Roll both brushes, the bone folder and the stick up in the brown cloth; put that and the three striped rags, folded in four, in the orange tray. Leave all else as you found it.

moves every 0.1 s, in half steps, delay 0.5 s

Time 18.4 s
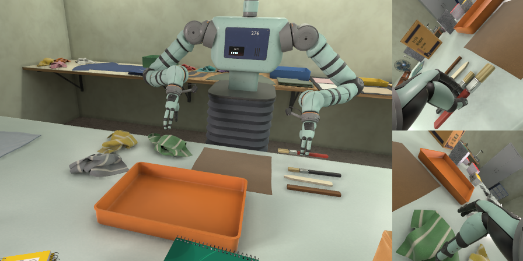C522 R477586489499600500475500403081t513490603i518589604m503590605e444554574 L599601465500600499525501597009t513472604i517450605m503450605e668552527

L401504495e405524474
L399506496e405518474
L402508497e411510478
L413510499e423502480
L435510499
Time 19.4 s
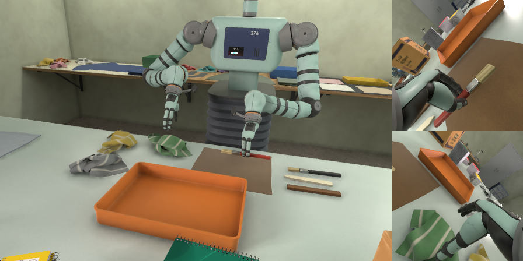C522 R476586489500600500475500403081t513490603i518589604m503590605e444554574 L544603461501600500525500597009t512472604i517450605m503450605e619570511

L501514502
L501514502
L501510502
L501506502
hold
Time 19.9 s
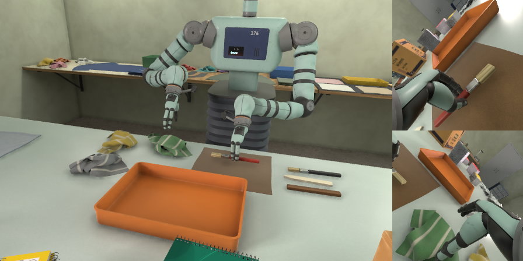C522 R476586489500600500475500403081t513490603i518589604m503590605e444554574 L537607461500600499525501597009t512472604i517450605m503450605e613570510

hold
hold
Lt501492498i500505499m500503499
Lt501500500i500501500m500501500
Lt500501500i500499500m500499500
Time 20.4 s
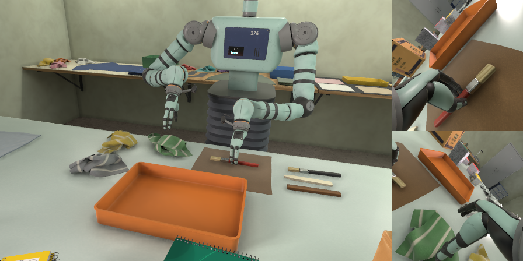C522 R476586489500600500475500403081t513490603i518589604m503590605e444554574 L536611462500600499525501597009t512472604i517450605m503450605e613570510

Lt500501500i500498500m500498500
Lt500501500i500498500m500497500
Lt500502500i500497500m500497500
Lt500505500i500495500m500495500
hold
hold
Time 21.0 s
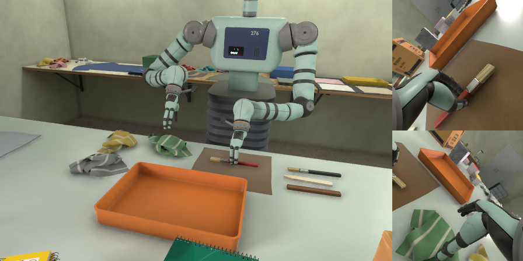C522 R476586489500600500475500403081t513490603i518589604m503590605e444554574 L536611462500600499525501597012t512474605i517449605m503449605e613570510

hold
Li500499500
hold
hold
hold
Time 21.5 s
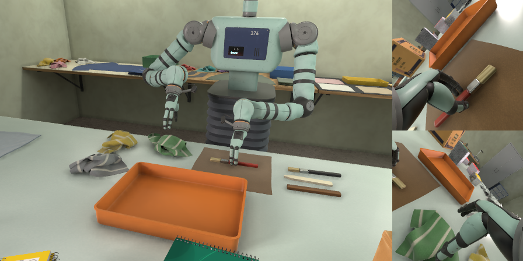C522 R476586489500600500475500403081t513490603i518589604m503590605e444554574 L536611462500600499525501597022t512478605i517444605m503443605e613570510

L501490502t500502500i500498500m501498500
L503482501
L503476501
L501472502m500499500
L501474502
L504478500e501498493
L518482497
L536484492
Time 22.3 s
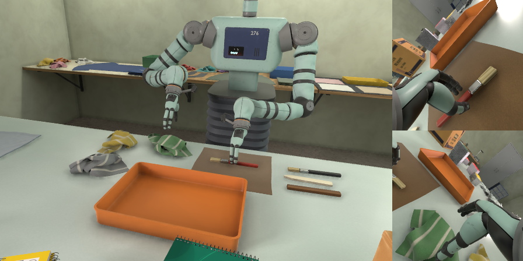C522 R476586489500600500475500403081t513490603i518589604m503590605e444554574 L536609462500600499525501597027t512480605i517441605m504441605e613570510

L560488488
L580488484502498499500
L595490483e577490503
L600492480e587482501
L597494479500498500500e584478504
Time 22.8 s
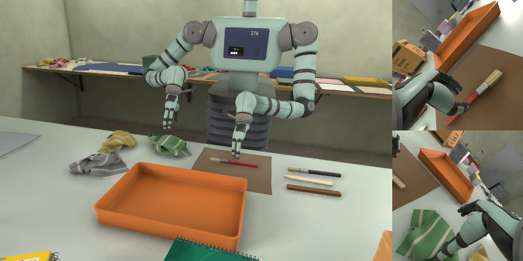C522 R476586489500600500475500403081t513490603i518589604m503590605e444554574 L539603461500600499525501597027t512481605i517441605m504441605e614570510

L596496480e579474508
L594498481500498500500e577470509
L592500482e575466510
L596502482499498498500e574462513
L600504480e571456516
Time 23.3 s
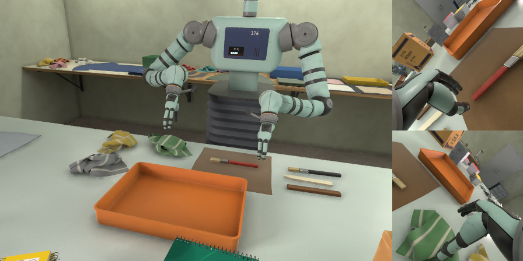C522 R476586489500600500475500403081t513490603i518589604m503590605e444554574 L562601456500600500524500597027t512481605i517441605m504441605e632568511

L594506481500498500500e563456515
L582508484500496500500e551460514
L561510490e534472510
L540508492e521484509
L522510495
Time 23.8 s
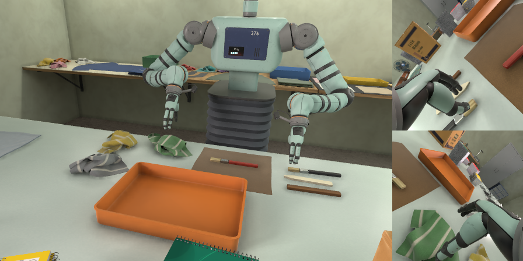C522 R476586489500600500475500403081t513490603i518589604m503590605e444554574 L588601450500600500522500598027t512481605i517441605m504441605e654559514

L509512501
L503514503
L503516501
L501516502
L501514502
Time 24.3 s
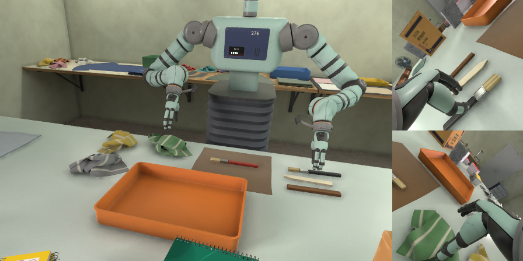C522 R477586489500600500475500403081t513490603i518589604m503590605e444554574 L606605447500600500521500598027t512481605i517441605m504441605e667550517

L501512502
L501508502
hold
hold
hold
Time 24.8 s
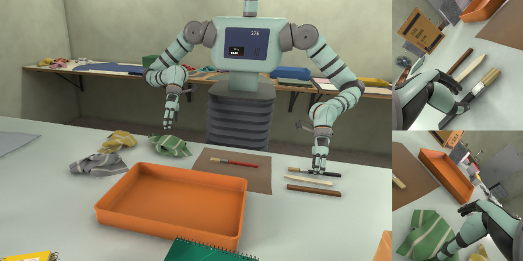C522 R477586489500600500475500403081t513490603i518589604m503590605e444554574 L607609447500600500521500598027t512481605i517441605m504441605e666551519

hold
hold
L500498500
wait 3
Lt501494500i500505500m500505500
hold
L501498502i500506500m500505500
Lt500495500i500506500m500506500
Lt500496500i500506500m500506500
Lt500495500i500506500m500506500
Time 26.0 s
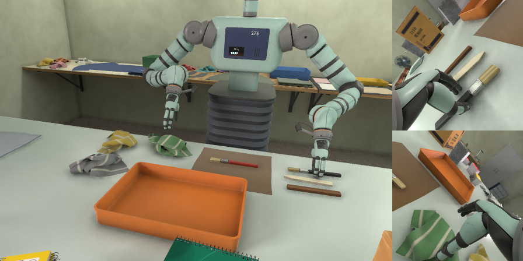C522 R477586489500600500475500403081t513490603i518589604m503590605e444554574 L607611446500600500520500598027t512481605i517441605m504441605e665552519

Lt500499500i500503500m500501500
Lt500493497i500504498m500502498
Lt501486495i500508496m500504497
Lt502482493i500510495m500505497
L499498503t502484494i499510496
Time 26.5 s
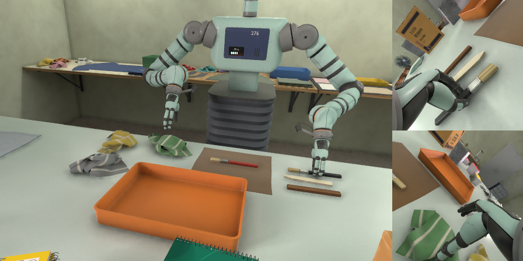C522 R477586489500600500475500403081t513490603i518589604m503590605e444554574 L607612446500600500520500598012t513474605i517449606m504449606e665552519

hold
L501498502
Lt501485495
hold
hold
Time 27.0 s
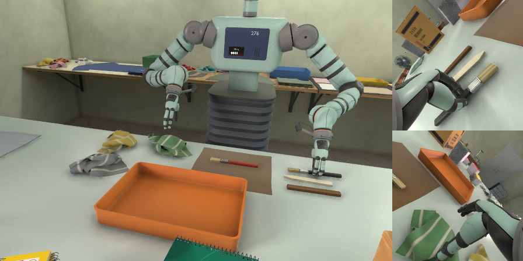C522 R477586489500600500475500403081t513490603i518589604m503590605e444554574 L607612446500600500520500598009t513472604i518451605m503450605e665552519

hold
hold
L501500502
hold
L499498503
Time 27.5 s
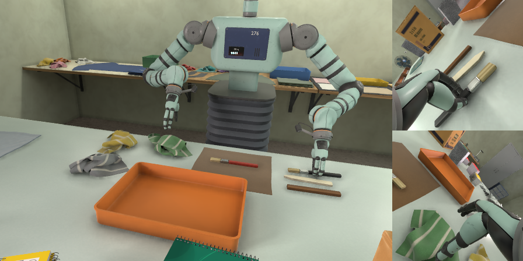C522 R477586489500600500475500403081t513490603i518589604m503590605e444554574 L607612447500600500520500598009t513472604i517450605m503450605e665552519

hold
hold
hold
L501490502
L498480501
L496472502
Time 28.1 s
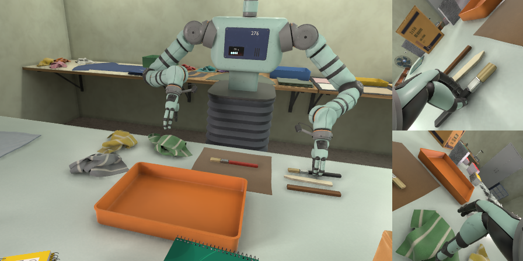C522 R476586489500600500475500403081t513490603i518589604m503590605e444554574 L607612447500600500520500598009t513472604i517450605m503450605e665552519

L495470504
L493472505
L486472503
L470474506500502500500
L447476509
L425478512500502500500
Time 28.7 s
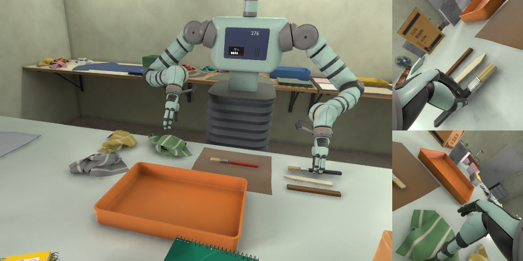C522 R477586489500600500475500403081t513490603i518589604m503590605e444554574 L606608446500600500520500598009t513472604i517450605m503450605e666551519

L409480516500504500500
L401482517500504500500
L397484517500504500500e424536473
L399490518e423530476
L405496517
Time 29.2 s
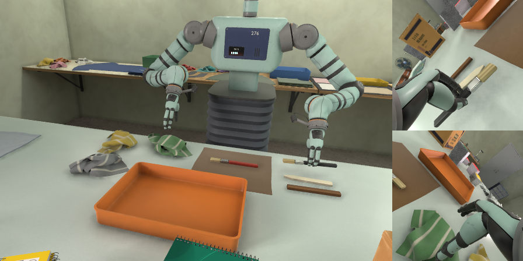C522 R477586489499600500475500403081t513490603i518589604m503590605e444554574 L599602448500600500521500598009t513472604i517450605m503450605e663553516

L403500516
L397504517
L399508518
L405510517e421506487
L424512514
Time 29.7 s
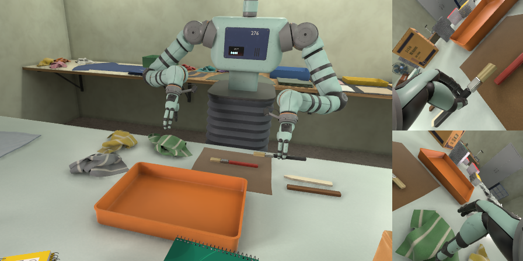C522 R476586489499600500475500403081t513490603i518589604m503590605e444554574 L572598452501600500524500597009t513472604i517450605m503450605e644563510

L444512510
L468510507
L487510505
L497512503
L499512503
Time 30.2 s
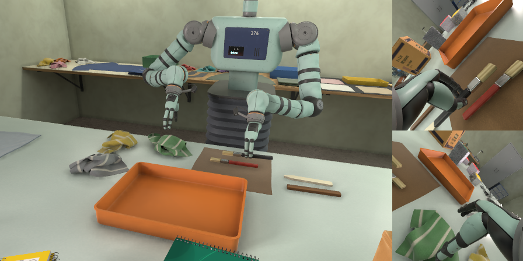C522 R476586489500600500475500403081t513490603i518589604m503590605e444554574 L545601456501600500524499597009t513472604i517450605m503450605e619569507

L500512500
L498512501
L501508502
L501504502
hold
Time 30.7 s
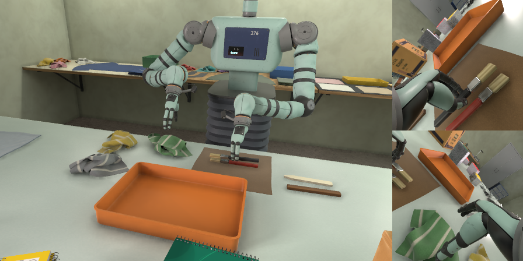C522 R476586489500600500475500403081t513490603i518589604m503590605e444554574 L536605457501600500524500597009t513472604i517450605m503450605e612569506

hold
hold
L503498501t500492497i500505498m500502499
Lt500501500i500501500m500501500
Li500499500m500499500
